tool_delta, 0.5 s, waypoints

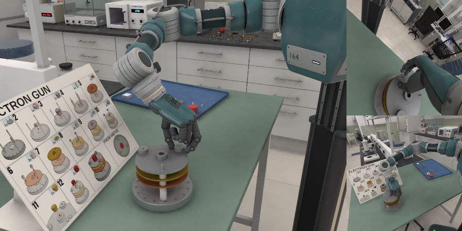R 14 402 715, 1 100 -1, 96 -1 -27, 26, tips 15 26 125, 23 67 125, 6 67 125, -10 40 66, -21 39 60. Base. Camera 523, 0 41 91, 100 1 0

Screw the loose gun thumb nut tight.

R499500500500500514492t500500500i500492500m500491500r500500500l500500500 B500500500
